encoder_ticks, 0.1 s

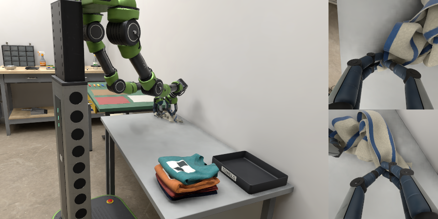R joints -23 35 56 39 -94 64, 619 91 859, 21 13 -97, 71 -70 6, 0, tips 0 -6 146, 12 3 148, -12 4 147. L joints 8 21 73 36 -98 86, 590 237 818, 0 7 -100, 0 -100 -7, 0, tips 0 6 141, 12 -7 144, -12 -7 143. Torso joints 658. Base. Camera -432 -1315 1372, 55 79 -27, 83 -56 5
1783,2444,2686,2488,980,2775,0,0,-6,146,12,3,148,-12,4,147,2138,2285,2878,2456,938,3027,0,0,6,141,12,-7,144,-12,-7,143,658,0,0,2048

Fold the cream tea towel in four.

1784,2444,2685,2488,981,2775,0,0,9,139,12,-10,141,-12,-8,142,2137,2285,2878,2456,938,3027,0,0,4,140,12,-3,143,-12,-4,143,658,0,0,2048
